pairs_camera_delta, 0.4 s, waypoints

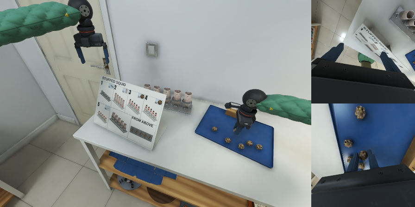R 432 141 729, 0 77 63, 34 -60 73, 27. L -299 -212 675, 0 78 63, 100 0 0, 110. Base. Camera 637, 0 -78 -63

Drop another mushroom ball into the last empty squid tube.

R: position x=-102 y=-121 z=+48 rotation rx=-0.2 ry=-0.1 rz=+0.0 grip=-1 | L: position x=-1 y=+0 z=+1 rotation rx=+0.0 ry=+0.1 rz=-0.1 | base forward=+0 left=+0 turn_left=+0.0
